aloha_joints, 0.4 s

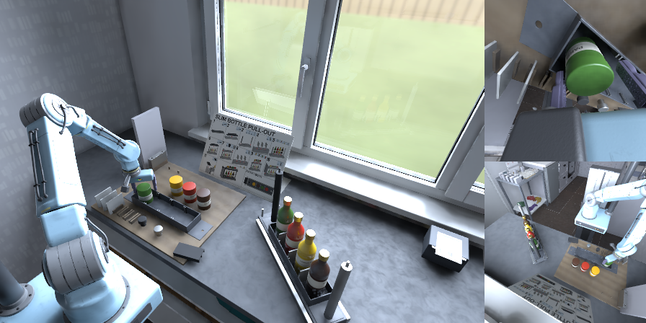R joints -63 53 -35 107 39 43 -60, 450 313 80, 0 0 -100, 71 -70 0, 69. Torso joints 587. Base. Camera -80 -539 886, 69 43 -58, 54 -84 1
[-1.098, 0.926, -0.607, 1.866, 0.680, 0.746, -1.048, 0.96, 0.587, 0.000, 0.000, 0.000]

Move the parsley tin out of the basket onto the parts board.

[-1.098, 0.926, -0.608, 1.866, 0.680, 0.746, -1.048, 0.75, 0.587, 0.000, 0.000, 0.000]
